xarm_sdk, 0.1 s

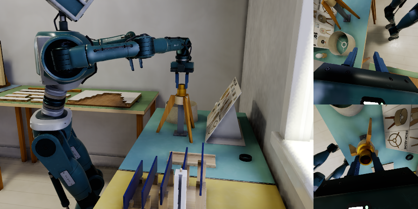R 584 -16 261, 1 0 -100, 90 -43 0, 34. L 408 370 305, 9 -53 -84, -86 39 -34, 48. Base. Camera 171 -1374 553, 20 94 -27, 98 -20 1
right.set_servo_cartesian([583.6, -16.1, 260.9, 179.8, -0.2, 64.3])
right.set_gripper_position(266)
left.set_servo_cartesian([408.3, 370.0, 305.0, -158.1, -24.7, -124.1])
left.set_gripper_position(369)
base.move(0.0, 0.0, 0.0)

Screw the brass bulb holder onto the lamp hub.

right.set_servo_cartesian([582.9, -16.0, 259.2, 180.1, 0.0, 63.8])
right.set_gripper_position(195)
left.set_servo_cartesian([408.4, 370.0, 304.8, -158.1, -24.7, -124.1])
base.move(0.1, -0.3, 0.0)
